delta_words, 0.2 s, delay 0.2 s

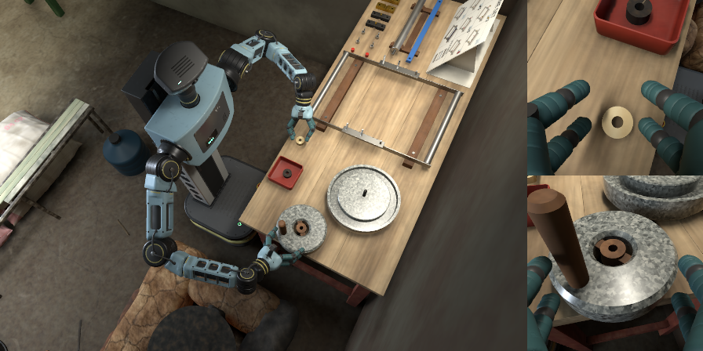R -66 1389 357, 56 50 66, 76 0 -65, 104, tips 19 -60 131, 19 60 131, -19 60 131, -19 -59 131. L 0 1415 806, -12 77 -62, -98 -1 18, 41, tips 19 29 131, 19 -29 131, -19 -29 131, -19 29 131. Base. Camera 2278, -10 91 41, 99 11 0

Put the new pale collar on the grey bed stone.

R right 0t500500500i500501500m500500500r500500500 L down 2 away 1 tipaway 0t500500500i500500500m500500500r500501500 B500500500
